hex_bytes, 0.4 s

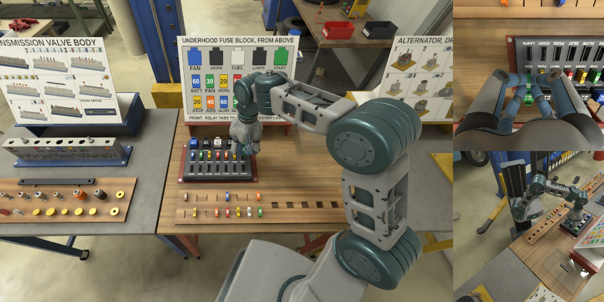R 63 576 421, 0 100 0, -71 0 70, 12, tips 0 -15 156, 16 0 156, 0 16 156, -16 0 156. Base. Head 29 54. Camera 676, 0 81 58, 100 0 0

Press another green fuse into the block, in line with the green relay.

7FB7FF875800800800FFF800800800800800800800800800800800800800800800800800
